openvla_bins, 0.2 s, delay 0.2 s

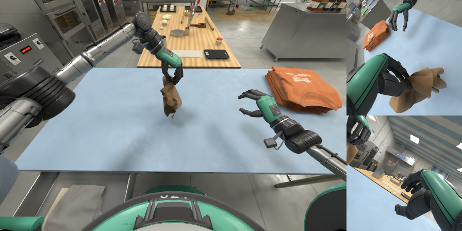R 302 -52 505, -32 -20 93, -18 -95 -27, 41, tips 15 19 125, 21 74 126, 4 75 126, -12 75 122, -27 77 110. L -5 -151 512, 0 61 79, -99 -9 8, 1, tips 16 -43 122, 20 -59 125, 4 -58 125, -13 -54 122, -28 -56 110. Base. Head 0 48. Camera 1333, 0 -61 -80

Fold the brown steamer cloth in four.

128 128 128 128 128 128 109 128 128 128 128 128 128 128 128 128 128 128 128 128 128 128 127 128 128 128 128 128 0 128 128 128 128 128 128 128 128 128 128 128 128 128 128 128 128 128 128 128 128
